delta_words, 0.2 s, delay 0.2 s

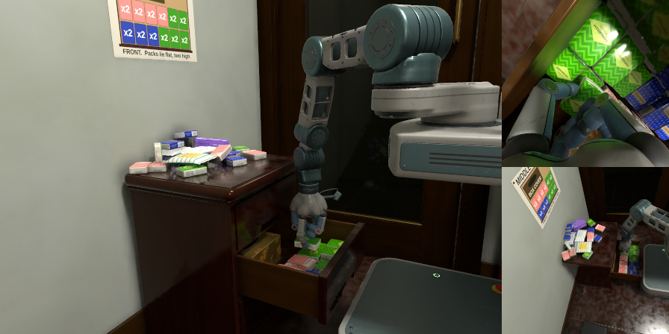R 159 470 992, -1 100 0, -51 0 -86, 31, tips 0 -28 158, -23 0 97, 0 22 158, 15 0 129. Base. Camera 793, -1 23 97, 100 4 0

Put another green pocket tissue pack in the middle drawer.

R right 4 down 21 near 3 tipaway 0 close 15t500502499i499500501m500497499r503500497 B500500500
